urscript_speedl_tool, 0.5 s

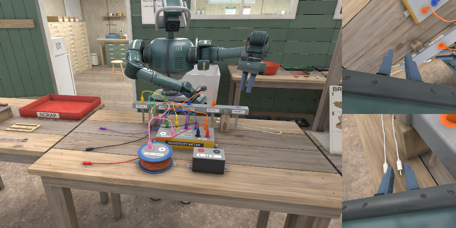R 231 483 1117, 72 62 -30, -40 2 -92, 23. L 328 281 925, -15 98 -9, -53 -1 85, 26. Base. Camera 539, 0 40 92, 100 0 0

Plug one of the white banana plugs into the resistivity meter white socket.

speedl(in_tool([-0.006, -0.001, 0.014, 0.00, 0.00, 0.00]), a=5) # right
rq_move(201) # right
speedl(in_tool([0.000, 0.000, 0.000, 0.00, 0.00, 0.00]), a=5) # left
rq_move(195) # left
set_base([0.000, 0.000, 0.000])
